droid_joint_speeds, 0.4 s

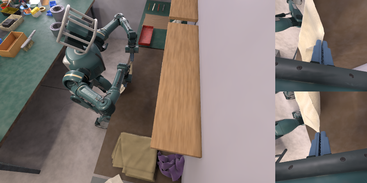R joints 107 33 -94 123 104 -86 -3, 335 -80 956, 0 1 -100, 100 3 0, 2. L joints 92 72 -82 132 105 -78 -22, 336 195 954, 4 -36 -93, 99 14 -1, 2. Torso joints 328. Base. Camera 543 -713 1929, -9 52 -85, 99 17 0

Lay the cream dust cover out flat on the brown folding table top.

[-0.13, -0.08, -0.19, -0.32, -0.18, 0.11, -0.32, 0.96, -0.07, -0.26, -0.20, -0.29, -0.28, 0.05, 0.12, 0.96, -0.002, 0.000, 0.000, 0.000]
